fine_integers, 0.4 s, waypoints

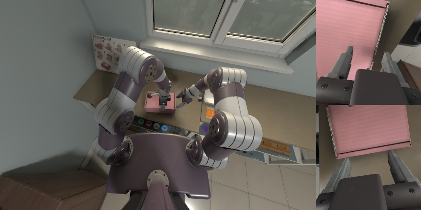R 426 -131 80, 1 46 -89, 100 -3 0, 78. L 382 -15 106, 2 0 -100, -100 3 -2, 62. Base. Camera 7 2 764, 49 3 -87, 5 -100 0
42595,-13116,8028,-19818,-19267,-4874,7786,38164,-1480,10586,-21789,22432,-312,6215,0,0,0

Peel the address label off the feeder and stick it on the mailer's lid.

42401,-12947,7468,-19901,-19304,-4804,3373,41537,2008,13632,-20279,22244,-2688,3015,3,-1,0
